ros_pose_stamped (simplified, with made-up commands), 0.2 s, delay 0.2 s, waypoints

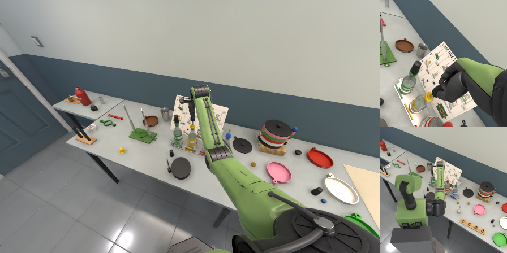R 695 -218 318, 0 0 -100, 98 -17 0, 18, tips 15 29 124, 24 62 125, 6 63 125, -10 43 56. Base. Camera 129 -25 783, 69 -22 -69, -30 -95 0
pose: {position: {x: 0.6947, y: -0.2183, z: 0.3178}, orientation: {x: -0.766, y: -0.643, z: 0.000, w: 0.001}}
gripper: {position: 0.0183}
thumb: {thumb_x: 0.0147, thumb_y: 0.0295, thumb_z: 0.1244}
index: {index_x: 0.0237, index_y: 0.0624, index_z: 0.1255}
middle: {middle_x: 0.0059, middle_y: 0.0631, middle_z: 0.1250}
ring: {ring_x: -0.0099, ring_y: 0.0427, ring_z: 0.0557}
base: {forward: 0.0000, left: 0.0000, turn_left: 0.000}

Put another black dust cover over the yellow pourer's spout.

pose: {position: {x: 0.6946, y: -0.2176, z: 0.2795}, orientation: {x: -0.768, y: -0.641, z: -0.001, w: 0.001}}
gripper: {position: 0.0034}
thumb: {thumb_x: 0.0154, thumb_y: 0.0395, thumb_z: 0.1213}
index: {index_x: 0.0232, index_y: 0.0576, index_z: 0.1237}
middle: {middle_x: 0.0057, middle_y: 0.0567, middle_z: 0.1225}
ring: {ring_x: -0.0098, ring_y: 0.0424, ring_z: 0.0560}
base: {forward: -0.0004, left: 0.0000, turn_left: 0.000}
